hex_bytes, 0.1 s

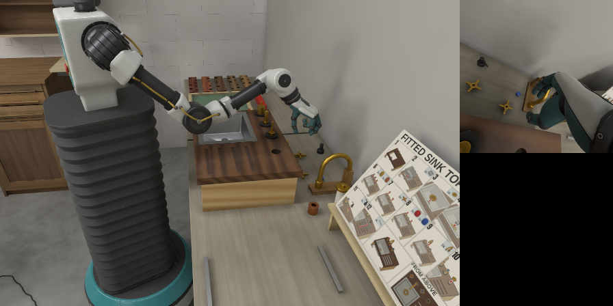R 275 567 1050, 0 100 0, 100 0 -7, 38, tips 15 20 124, 24 74 125, 6 73 125, -10 40 66, -21 39 59. Base. Camera 786, 0 54 84, 100 -1 0

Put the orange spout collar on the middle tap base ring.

8067FE7FF80080080099E8008008008008008008008008008008008008008008007AB6FB826
